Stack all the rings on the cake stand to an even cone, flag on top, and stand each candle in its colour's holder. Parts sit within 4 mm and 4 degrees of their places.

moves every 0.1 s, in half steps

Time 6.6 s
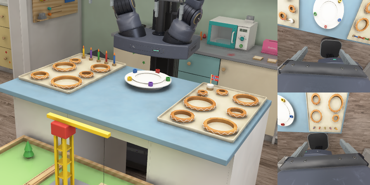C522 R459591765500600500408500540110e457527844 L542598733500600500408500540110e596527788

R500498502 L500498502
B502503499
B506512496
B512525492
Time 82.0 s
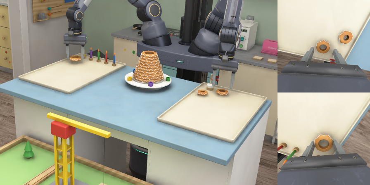C522 R427662759500600499400500501063e463547799 L603659673500600500406500535066e618536715

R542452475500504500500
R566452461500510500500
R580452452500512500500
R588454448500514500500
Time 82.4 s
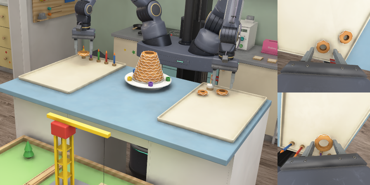C522 R441652750499600500400499507063e471540799 L603659673500600500406500535066e618536715

R590456448500516500500
R586456451500516498500
R586454451500516498500
R586450451500516500500
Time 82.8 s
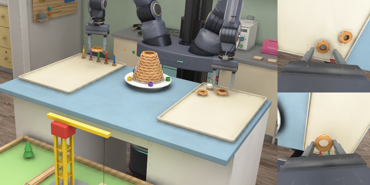C522 R459643739499600500402500519063e479535797 L603659673500600500406500535066e618536715

R582448451500516500500
R582442451500518498500
R578442452500518498500
R579444448500518500500
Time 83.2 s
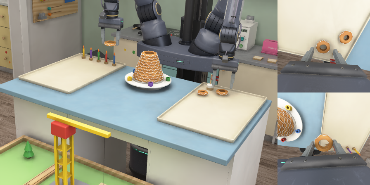C522 R476631729500600500405500531063e485532796 L603659673500600500406500535066e618536715

R581450443500518500500
R582462441500518500500
R586474438500516500500
R587486436500516500500
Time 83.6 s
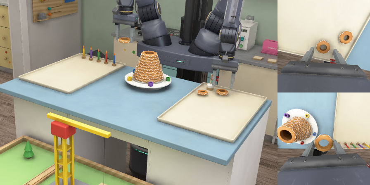C522 R494624716499600500410499543063e491531788 L603659673500600500406500535066e618536715

R587494436498516498500
R587500436498514498500
R583504437500512500500
R576506442500510500500
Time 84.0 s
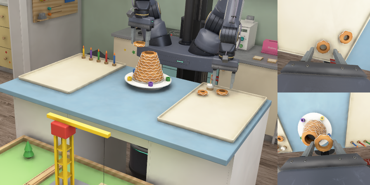C522 R512624702499600501415499552063e498534775 L603659673500600500406500535066e618536715

R563508455
R541506472498504498500
R527506480
R515504491
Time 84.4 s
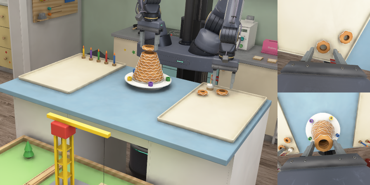C522 R520626696500600500416500554063e503537767 L604659673500600500406500535066e618536715

R506502497
hold
hold
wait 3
R497498505
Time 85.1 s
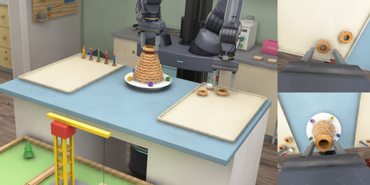C522 R521626695500600500416500554063e503537766 L604659673500600500406500535066e618536715

hold
hold
hold
R500508502 L502512502
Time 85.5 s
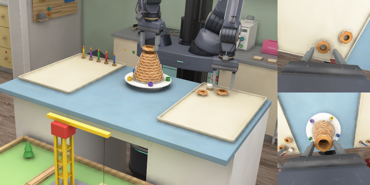C522 R520626695500600500416500554063e503537766 L604659673500600500406500535066e618536715

R502516502 L502526502
R500518502 L502532502
R498512502 L500526502
R498508502 L498516502
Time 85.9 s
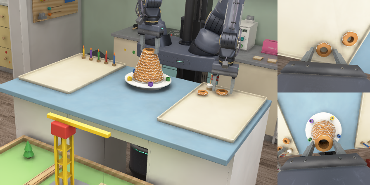C522 R521629695500600500416500554063e503538765 L604665673500600500406500535066e617539710

R500506502 L498510502
hold
L500500502
hold
R498500502500500500512 L500498502500500500483
hold
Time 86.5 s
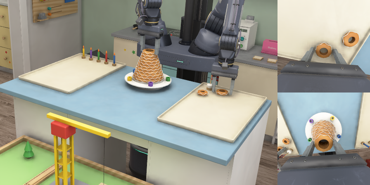C522 R521630695500600500416500554063e503538765 L604667673500600500406500535066e616539709

hold
hold
hold
R501498504
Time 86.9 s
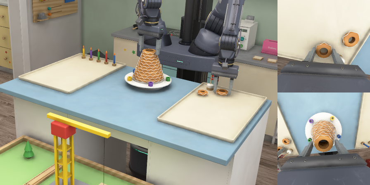C522 R520630695500600500416500554075e503538765 L604667673500600500406500535054e616539709

R501488504 L498488502
R500470502 L498470502500500500493
R489462514 L491452498500502500504
R470468536498504500500 L477440488500506500500
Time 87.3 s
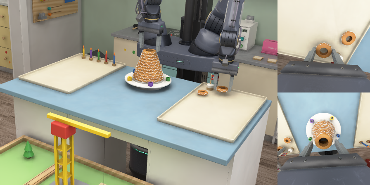C522 R520626696500600500416500554075e503537767 L603661672500600500406500535054e618537713

R448480559498508502500 L454434485500510500500
R433484574496512503500 L430432487500514500500
R427486586496514503500 L414430497500518500500
R427490588496516503500 L408430510500520500500
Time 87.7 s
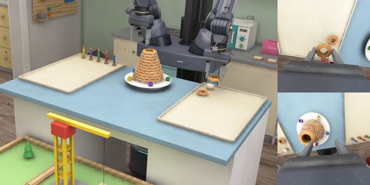C522 R507622710498600497420500561075e498531783 L590647669500600500410500544054e616533719

R429496587496518503460 L411432524500520500500
R427502588496518503460 L411434534500522500500
R427512586497520505460 L410436540500524500500
R430526579497520505500 L413442544500524500500
